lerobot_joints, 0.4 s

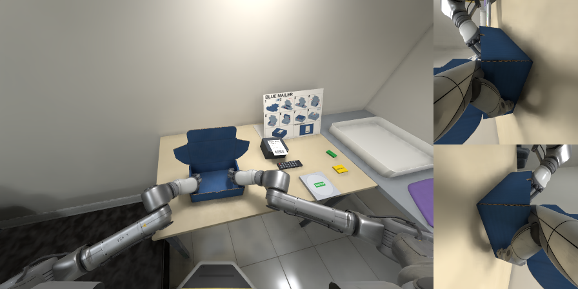R joints 21 49 -60 118 21 -25 -38, 549 -101 31, 74 16 -65, -18 98 3, 19, tips 15 30 134, 25 65 135, 7 65 136, -12 65 131. L joints 6 40 -50 124 2 -40 -26, 512 124 26, 73 7 -68, -13 99 -3, 7, tips 16 -38 134, 24 -60 133, 7 -61 134, -12 -61 131. Torso joints 765. Base. Head 0 45. Camera 131 0 667, 71 0 -71, 0 -100 0
{"right_j1.pos": 21.5, "right_j2.pos": 49.2, "right_j3.pos": -60.3, "right_j4.pos": 117.9, "right_j5.pos": 21.3, "right_j6.pos": -24.6, "right_j7.pos": -37.6, "right_grip.pos": 18, "right_thumb_x.pos": 15.1, "right_thumb_y.pos": 29.7, "right_thumb_z.pos": 134.1, "right_index_x.pos": 24.8, "right_index_y.pos": 64.6, "right_index_z.pos": 135.1, "right_middle_x.pos": 7.0, "right_middle_y.pos": 65.2, "right_middle_z.pos": 135.5, "right_ring_x.pos": -11.8, "right_ring_y.pos": 64.9, "right_ring_z.pos": 131.0, "left_j1.pos": 6.2, "left_j2.pos": 40.1, "left_j3.pos": -50.2, "left_j4.pos": 123.6, "left_j5.pos": 1.8, "left_j6.pos": -40.3, "left_j7.pos": -26.3, "left_grip.pos": 7, "left_thumb_x.pos": 16.5, "left_thumb_y.pos": -37.6, "left_thumb_z.pos": 133.7, "left_index_x.pos": 23.9, "left_index_y.pos": -59.9, "left_index_z.pos": 133.5, "left_middle_x.pos": 6.7, "left_middle_y.pos": -61.5, "left_middle_z.pos": 133.6, "left_ring_x.pos": -11.9, "left_ring_y.pos": -60.6, "left_ring_z.pos": 130.6, "t1.pos": 765.4, "forward.pos": 0.0, "left.pos": 0.0, "turn_left.pos": 0.0, "pan.pos": 0.0, "tilt.pos": 45.0}

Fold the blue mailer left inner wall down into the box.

{"right_j1.pos": 21.4, "right_j2.pos": 49.2, "right_j3.pos": -60.2, "right_j4.pos": 117.8, "right_j5.pos": 21.2, "right_j6.pos": -24.4, "right_j7.pos": -37.7, "right_grip.pos": 29, "right_thumb_x.pos": 14.4, "right_thumb_y.pos": 27.4, "right_thumb_z.pos": 134.3, "right_index_x.pos": 24.8, "right_index_y.pos": 73.6, "right_index_z.pos": 135.1, "right_middle_x.pos": 7.0, "right_middle_y.pos": 73.4, "right_middle_z.pos": 135.6, "right_ring_x.pos": -11.8, "right_ring_y.pos": 73.9, "right_ring_z.pos": 131.0, "left_j1.pos": 4.0, "left_j2.pos": 38.4, "left_j3.pos": -49.7, "left_j4.pos": 120.7, "left_j5.pos": -2.2, "left_j6.pos": -36.2, "left_j7.pos": -27.8, "left_grip.pos": 9, "left_thumb_x.pos": 16.4, "left_thumb_y.pos": -36.2, "left_thumb_z.pos": 133.8, "left_index_x.pos": 23.9, "left_index_y.pos": -60.7, "left_index_z.pos": 133.4, "left_middle_x.pos": 6.7, "left_middle_y.pos": -61.6, "left_middle_z.pos": 133.7, "left_ring_x.pos": -11.9, "left_ring_y.pos": -61.5, "left_ring_z.pos": 130.6, "t1.pos": 763.9, "forward.pos": 0.0, "left.pos": 0.0, "turn_left.pos": 0.0, "pan.pos": 0.0, "tilt.pos": 44.9}
